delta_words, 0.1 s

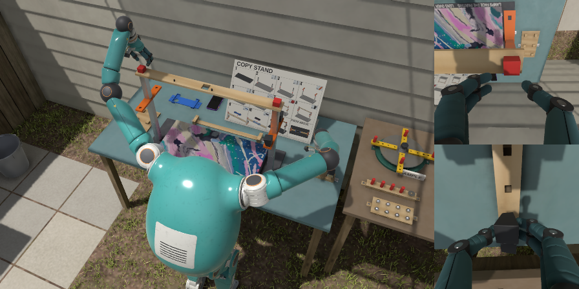R 471 1566 1198, 13 99 -4, 38 -1 93, 25, tips 0 -21 144, 12 21 147, -12 22 146. L -408 1064 1490, 12 96 23, -89 0 46, 51, tips 0 34 146, 12 -33 147, -12 -33 147. Base. Camera 2346, -3 75 66, 100 4 0

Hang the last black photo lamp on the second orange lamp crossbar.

R left 18 up 37 near 14 ccw 7 close 14t500525488i500477491m500478491 L right 26 up 12 away 9 cw 3 close 1t500500500i500500500m500500500 B500500500
